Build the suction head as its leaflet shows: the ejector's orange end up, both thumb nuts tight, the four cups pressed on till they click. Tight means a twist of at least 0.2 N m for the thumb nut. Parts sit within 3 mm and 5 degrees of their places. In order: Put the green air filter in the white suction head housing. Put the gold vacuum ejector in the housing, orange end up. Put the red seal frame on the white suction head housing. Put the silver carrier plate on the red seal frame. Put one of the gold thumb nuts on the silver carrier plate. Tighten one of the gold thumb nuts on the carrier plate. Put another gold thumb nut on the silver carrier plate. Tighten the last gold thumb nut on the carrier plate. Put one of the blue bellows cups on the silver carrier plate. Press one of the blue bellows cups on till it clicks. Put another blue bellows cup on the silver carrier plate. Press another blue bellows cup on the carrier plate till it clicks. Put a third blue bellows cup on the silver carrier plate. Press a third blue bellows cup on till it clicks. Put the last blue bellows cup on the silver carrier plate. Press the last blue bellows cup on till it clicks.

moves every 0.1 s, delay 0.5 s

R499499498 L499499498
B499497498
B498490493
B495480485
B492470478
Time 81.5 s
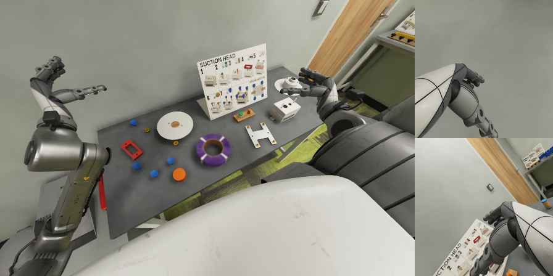C557 R574570354434517573573493567104t509490633i525612635m507613635r489613631e620490301 L408556341531506595586540469104t509510633i525388635m507387635r489387631e387625228 E475557

B490461471
L506498500 B488453465
R503500500 B485447460
B484442457
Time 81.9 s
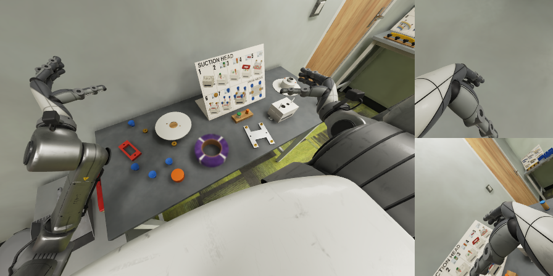C557 R574570354434517573574493567104t509490633i525612635m507613635r489613631e620490302 L408557340531506595586540469104t509510633i525388635m507387635r489387631e387625228 E475557

B483438454
B482436452
B481436452
B482436452
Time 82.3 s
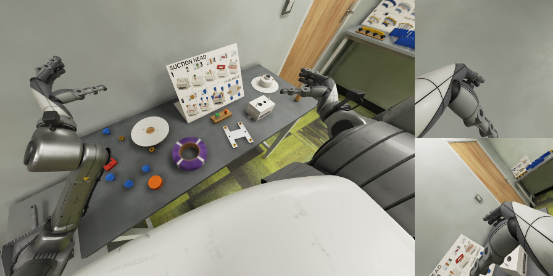C557 R574570354434517573574493567104t509490633i525612635m507613635r489613631e620490300 L408557340531506595586540469104t509510633i525388635m507387635r489387631e387625228 E475557

B483439454
B485444458
B486450463
B488457468
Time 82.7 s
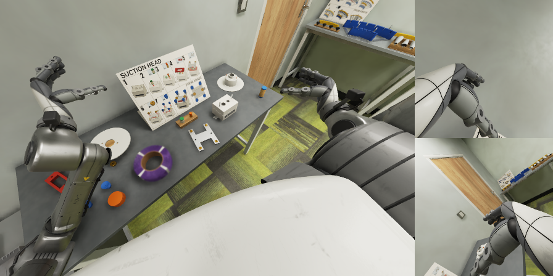C557 R574570354434517573573493568104t509490633i525612635m507613635r489613631e614490302 L408557340531506595586540469104t509510633i525388635m507387635r489387631e383625225 E475557

B491465474
B494474480
B496484488
hold
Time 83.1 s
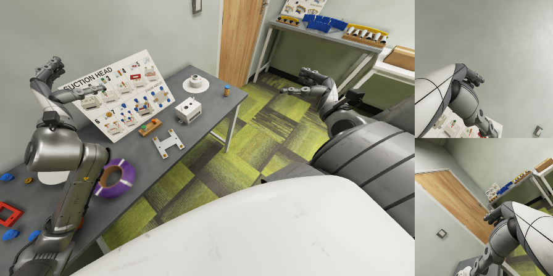C557 R573571354434517573573494568104t509490633i525612635m507613635r489613631e614490302 L407556340531506595586540469104t509510633i525388635m507387635r489387631e383625226 E475557

hold
hold
hold
hold
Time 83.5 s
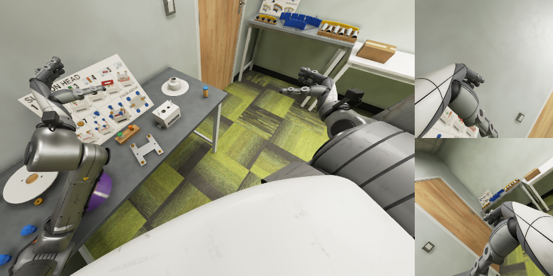C557 R573571354434517573573494568104t509490633i525612635m507613635r489613631e618490301 L407556340531506595586540469104t509510633i525388635m507387635r489387631e385625228 E475557

hold
hold
hold
hold
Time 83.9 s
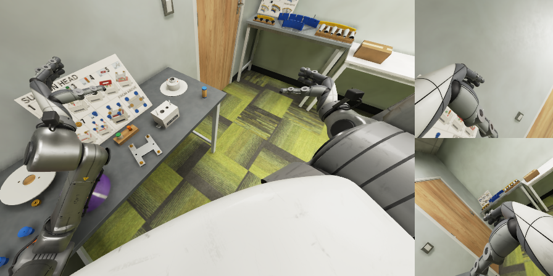C557 R574570354434517573573493568104t509490633i525612635m507613635r489613631e620490301 L408557341531506595586540469104t509510633i525388635m507387635r489387631e387625229 E475557

Li499500500m500502500
Li497500500m499521498r499511501
Li494500500m498547484r499545493
Li493500500m500559458r500563468
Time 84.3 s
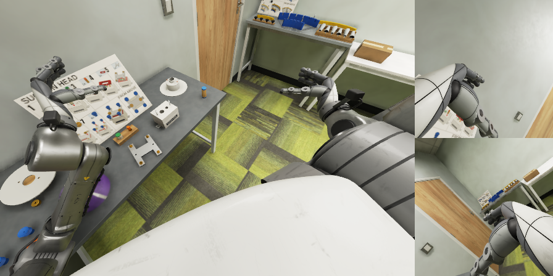C557 R573570354434517573573493568104t509490633i525612635m507613635r489613631e619490301 L408556341531506595586540469104t509510633i525388635m507387635r489387631e386625229 E475557

Lm501542454r501555443
Li497500500m502518466r502526449
Lm501504486
Lm500502493r500500492
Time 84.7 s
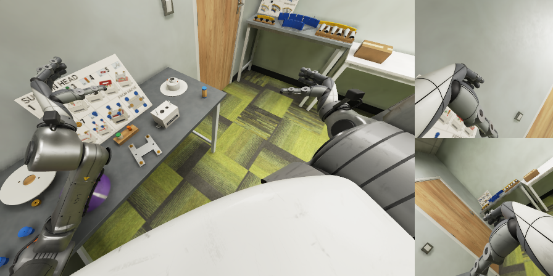C557 R574570354434517573573493568104t509490633i525612635m507613635r489613631e620490301 L408557341531506595586540469100t509510633i523387635m506400635r488394632e386625229 E475557

Lt501498501i500503501m500500495r500499498
L501499494499505500500t501494501i500507501
L503499488497513501500t501491501i500510501
L502500483496523502500t502490500i500510500
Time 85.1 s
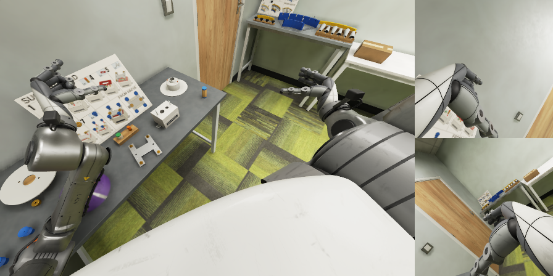C557 R574570354434517573573493568104t509490633i525612635m507613635r489613631e620490301 L408557341531506595586540469074t509510633i517388634m506452586r489457576e387625229 E475557

L501501479494531503500t501493500i500510500e439444448
L501503478493535504500i500510500e435422446
L501504478494537505500t501498499i500511500
L501506480494538506500t501495500i500511500
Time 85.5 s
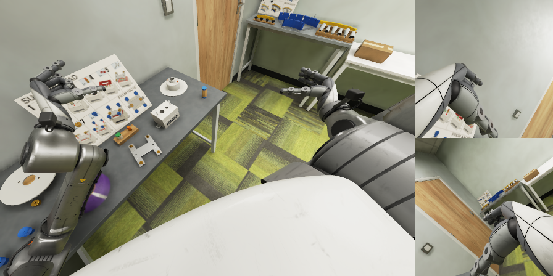C557 R573570354434517573573493568104t509490633i525612635m507613635r489613631e619490301 L409556339537507593584540464068t509507634i516394636m507453580r489456572e385624227 E475557

L501508482495538507500t502491500i500511500
L499509483496538507500t502490500i500505500e474402514
L496510484497537508500t502490500i500505500e486432533
L496514485498538509500t502490500
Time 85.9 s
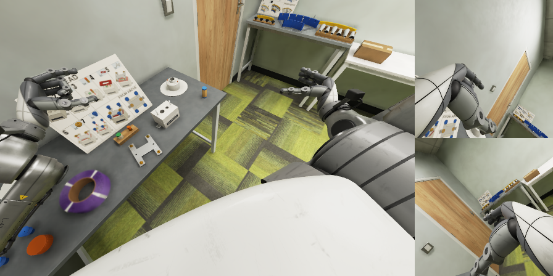C557 R574570354434517573573493568104t509490633i525612635m507613635r489613631e620490301 L412559330577519561551539423051t511498634i516408636m507453580r489456572e357593204 E475557

L498517486499539510500t502491500
L499520489500539510500t500493499i501511498m500500499r500500498
L500521491501539510500t500503500i500501500m500501500r501500500
L500521494502539509500t500502500
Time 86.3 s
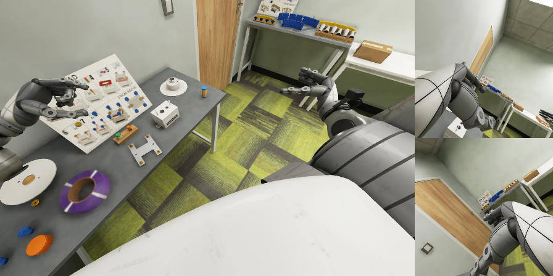C557 R574570354434517573573493567104t509490633i525612635m507613635r489613631e619489301 L414562321595529511499538407036t512487634i517418636m507453580r489456572e345555208 E475557

L500521496503539509500t500499500i499498500m500500501r500500501
L500522497505539508500i499498500
L500523498506539507500
L500520499505535506500
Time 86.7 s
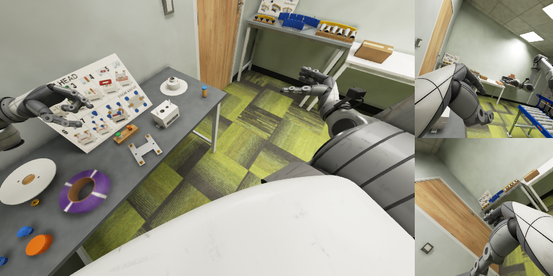C557 R574569354434517573574493567104t509490633i525612635m507613635r489613631e619489301 L413570314585540466452535420023t514478634i517425635m507453580r489456571e346552225 E475557

L499516500505529505500i500499500
L499514500505525504500e524495538
L500513500505524503500e524469539
L500513501505523502500e528447541
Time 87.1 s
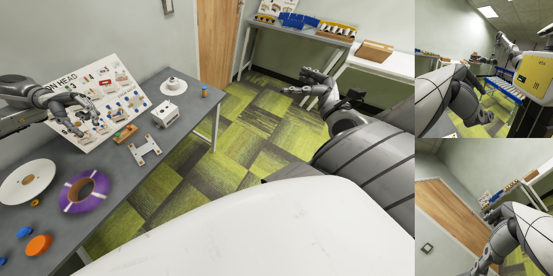C557 R574570354434517573574493567104t509490633i525612635m507613635r489613631e619489300 L411580311551551430414532460025t514479634i516422635m507453580r489456572e353555251 E475557

L499512502505522502500e534445540
L498511502506522502500e539452537
L496514502507526501500e546463538
L495517503508533500500e547475534
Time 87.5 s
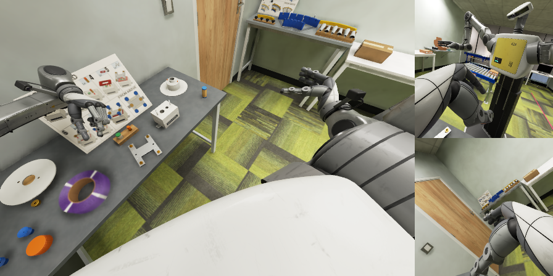C557 R574570354434517573573493567104t509490633i525612635m507613635r489613631e620490300 L409589311517558420404528501025t514478634i516420635m507453580r489456572e363557269 E475557

L495519504509537499500e539489527
L495519506509538498500
L494519507509539497500
L493518508508539496500
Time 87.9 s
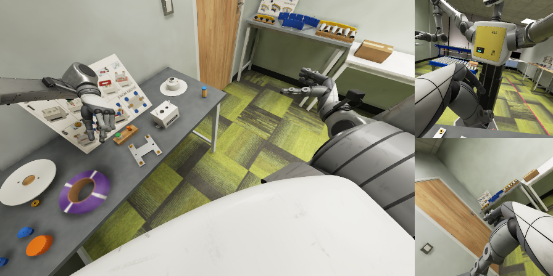C557 R574570354434517573574493567104t509490633i525612635m507613635r489613631e619490300 L407594312490564424409526534025t514478634i516420635m507453580r489456572e376535285 E475557

L493518509507538495500
L492517510506538494500
L492516511506538493500e512486503
L491514512505538493500
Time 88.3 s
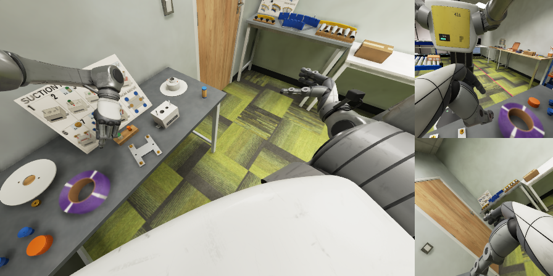C557 R574570353434517573574493567104t509490633i525612635m507613635r489613631e619490300 L402604316453573451446520582025t514478634i516420635m507453580r489456572e394527297 E475557

L491513513503538492500
L490513514502538491500
L490512516501538491500e486494491
L490510517500538491500e482496489
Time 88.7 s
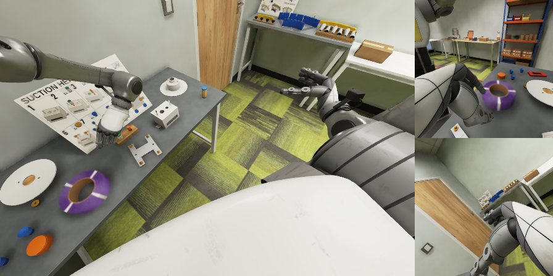C557 R573570353434517573573493568104t509490633i525612635m507613635r489613631e619490300 L399611321442580483493516599025t514478634i516420635m507453580r489456572e399524299 E475557

L489509518499537492500
L490508520499537492500
L491507520498535492500
L492505518497530494500
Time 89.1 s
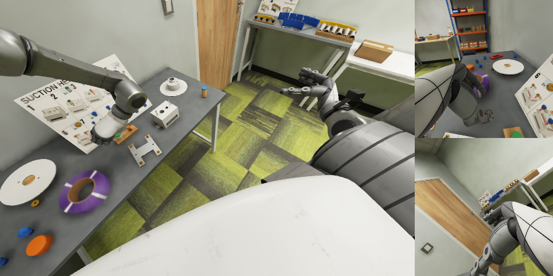C557 R573570353434517573573493568104t509490633i525612635m507613635r489613631e619490301 L394617329452586516548510587025t514478634i516420635m507453580r489456572e400517298 E475557

L494506514498523496500
L497509510499516497500
L499508505500509497500
hold
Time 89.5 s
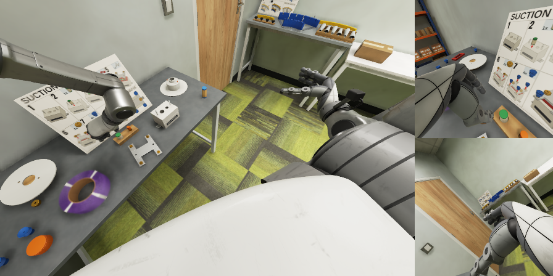C557 R573570354434517573573493568104t509490633i525612635m507613635r489613631e619490301 L391621339477592533587504548025t514478634i516420635m507453580r489456572e392513293 E475557

hold
hold
hold
hold
